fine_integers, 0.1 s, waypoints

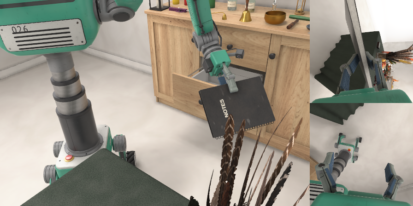R 356 -194 1034, -1 0 -100, 0 -100 0, 116. L 380 621 862, 82 22 -52, 50 13 85, 14. Base. Camera 1123 381 1314, -85 0 -53, 5 100 -8
35556,-19447,103415,-31372,1,104,11600,37954,62096,86204,14148,18354,10317,1440,0,0,0

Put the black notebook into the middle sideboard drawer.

35237,-19393,103550,-31411,-9,15,11600,37636,62137,86356,14054,18286,10241,0,-1290,720,260
